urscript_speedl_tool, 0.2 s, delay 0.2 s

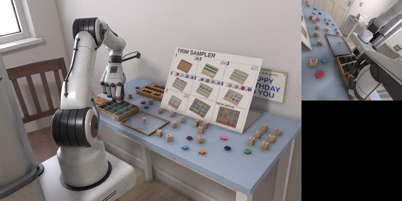R -200 593 1242, -1 100 -4, -10 -4 -99, 6, tips 25 47 155, 26 84 157, 9 64 89, -14 60 80, -31 60 72. Base. Camera 623, -4 43 90, 100 8 0

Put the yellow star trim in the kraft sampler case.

speedl(in_tool([0.000, 0.004, 0.001, 0.00, 0.00, 0.00]), a=5)
rq_move(255)
set_thumb([0.000, 0.000, 0.000])
set_index([0.000, 0.000, 0.000])
set_middle([0.000, 0.000, 0.000])
set_ring([0.000, 0.000, 0.000])
set_little([0.000, 0.000, 0.000])
set_base([0.000, 0.000, 0.00])
